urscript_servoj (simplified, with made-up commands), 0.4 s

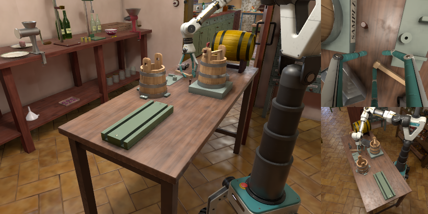R joints 66 108 -106 106 97 -54 62, 181 -642 31, -7 16 -99, 34 -92 -17, 64, tips 0 -34 200, 30 17 200, -40 23 202. Torso joints 445. Base. Camera 749 685 517, -24 -86 -45, -96 26 0
servoj([1.1489, 1.8763, -1.8548, 1.8477, 1.6862, -0.9478, 1.0800])
rq_move(162)
set_thumb([0.000, -0.034, 0.200])
set_index([0.030, 0.017, 0.200])
set_middle([-0.040, 0.023, 0.202])
set_torso([0.445])
set_base([0.000, 0.000, 0.0000])

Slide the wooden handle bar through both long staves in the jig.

servoj([1.1482, 1.8879, -1.8575, 1.8521, 1.6903, -0.9429, 1.0692])
rq_move(172)
set_middle([-0.030, 0.017, 0.200])
set_base([0.000, 0.000, 0.0002])
